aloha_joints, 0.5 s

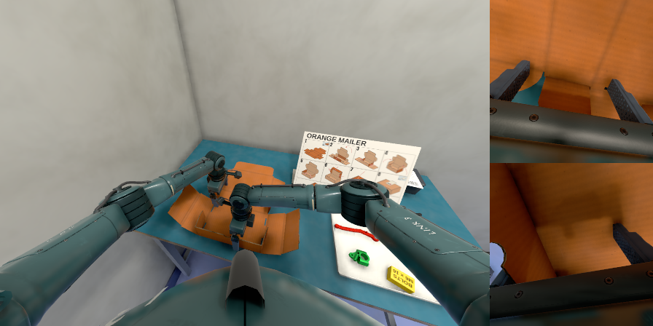R joints 62 9 -99 79 69 -73 0, 398 14 19, -6 2 -100, 96 -28 -7, 110. L joints 58 9 -70 45 57 -74 -71, 575 109 26, 5 -1 -100, -96 26 -5, 110. Torso joints 454. Base. Head 0 42. Camera 111 -1 629, 74 0 -67, 0 -100 0
[1.011, 0.159, -1.225, 0.785, 0.991, -1.299, -1.240, 1.00, 1.090, 0.163, -1.726, 1.372, 1.202, -1.266, 0.003, 1.00, 0.454, 0.000, 0.000, 0.000, 0.000, 0.732]

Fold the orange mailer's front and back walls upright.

[1.005, 0.272, -1.217, 0.948, 0.999, -1.345, -1.206, 0.82, 1.077, 0.159, -1.722, 1.334, 1.225, -1.256, -0.038, 1.00, 0.454, 0.000, 0.000, 0.000, 0.003, 0.731]
